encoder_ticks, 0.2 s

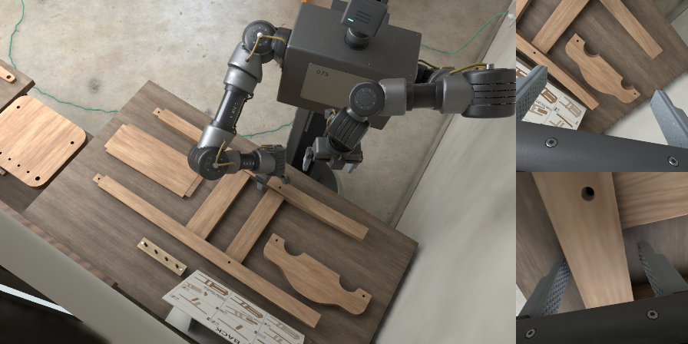R joints 66 12 -127 122 -65 -41 -55, 253 -145 26, 0 0 -100, 96 -29 0, 74. L joints 144 4 -108 111 -55 45 -143, 388 16 519, 0 0 -100, -24 97 0, 110. Torso joints 869. Base. Camera 927 -109 1551, -41 -4 -91, -27 96 7
2805,2187,603,3437,1309,1579,1425,74,3686,2095,819,3311,1423,2559,417,110,869,0,0,2048

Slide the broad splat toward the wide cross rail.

2853,2184,612,3513,1265,1600,1523,96,3676,2096,833,3305,1402,2558,546,110,869,0,0,2048
